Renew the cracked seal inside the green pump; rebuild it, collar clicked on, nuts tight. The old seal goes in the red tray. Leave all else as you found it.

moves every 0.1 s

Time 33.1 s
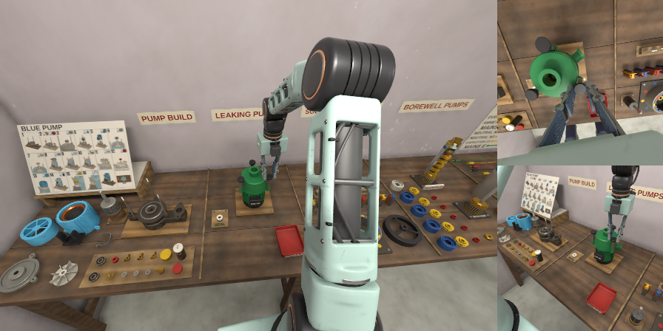C542 R523643396500600500595500532026e534527321

R500500499499443501500
R499500499499443500500e519504502
R499500499499442500500
R500500499499443501500
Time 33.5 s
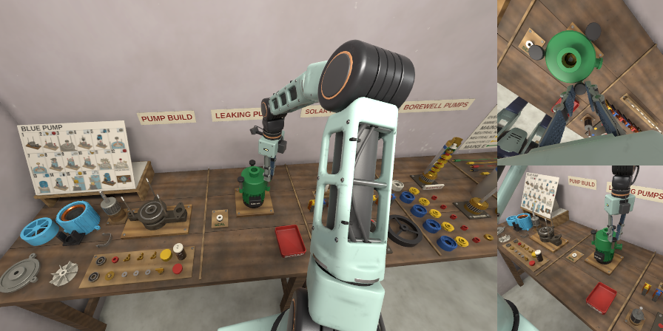C542 R523643396501600500547500588026e542529322

R500500499499443501500
R500500499499442501500
R500500499499444501500
R499500499499444501500
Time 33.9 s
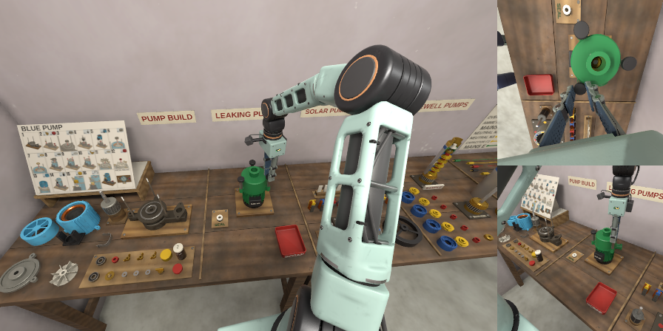C542 R523643396500600500464500593026e549531323

R499500500499442501500
R499500500499443500500
R499500500500443500500
R499500500500443501500e520512503
